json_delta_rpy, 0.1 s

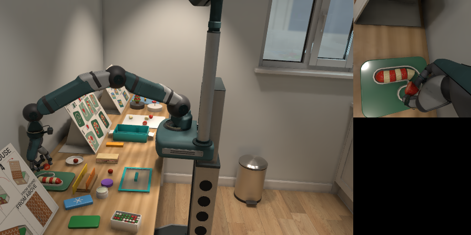R 590 278 940, -44 -42 -79, 58 55 -61, 2, tips 17 44 123, 16 78 108, 6 44 74. Base. Camera 31 1397 1621, 2 -93 -36, -100 -5 6

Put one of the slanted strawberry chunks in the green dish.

{"arm": {"position": {"x": 4.6, "y": 6.2, "z": -3.2}, "rotation": {"roll": 0.0, "pitch": -0.2, "yaw": -1.0}, "grip": 0.00}}
